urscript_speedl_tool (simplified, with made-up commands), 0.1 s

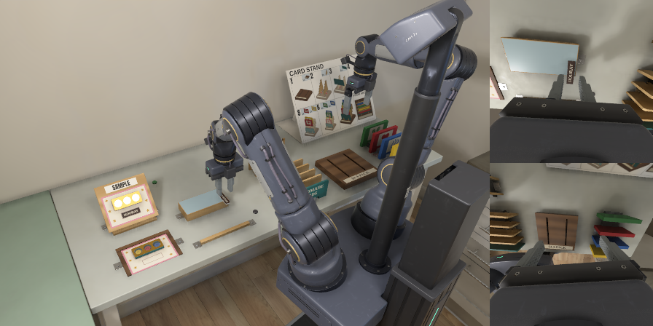R 419 702 1324, 0 100 0, 76 0 65, 110. L -46 860 1031, 0 100 1, 86 0 52, 29. Base. Camera 932, 1 59 81, 100 -2 0

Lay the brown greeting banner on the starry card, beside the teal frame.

right: speedl(in_tool([0.000, 0.000, 0.000, 0.00, 0.00, 0.00]), a=5)
right: rq_move(0)
left: speedl(in_tool([0.008, -0.003, 0.061, 0.00, 0.00, 0.00]), a=5)
left: rq_move(187)
set_base([0.000, 0.000, 0.00])
